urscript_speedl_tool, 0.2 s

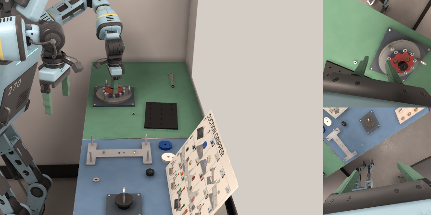R -289 657 1167, 0 100 0, -23 0 -97, 110. L -179 945 1817, -1 100 0, -26 0 96, 48. Base. Camera 1047, 2 50 87, 100 -4 0

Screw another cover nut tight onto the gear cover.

speedl(in_tool([0.000, 0.000, 0.000, 0.00, 0.00, 0.00]), a=5) # right
rq_move(0) # right
speedl(in_tool([-0.080, -0.101, 0.002, 0.02, 0.01, -1.69]), a=5) # left
rq_move(143) # left
set_base([0.000, 0.000, 0.00])
